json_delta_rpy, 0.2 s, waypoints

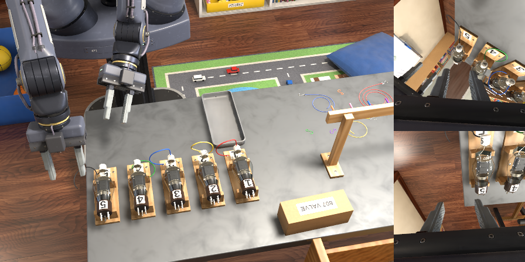R 709 -141 955, 34 0 -94, 0 100 0, 53. L 542 -32 927, 81 -29 -50, 0 87 -50, 34. Camera 1323 52 1768, -64 10 -77, 17 99 -1

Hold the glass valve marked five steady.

{"done": true}
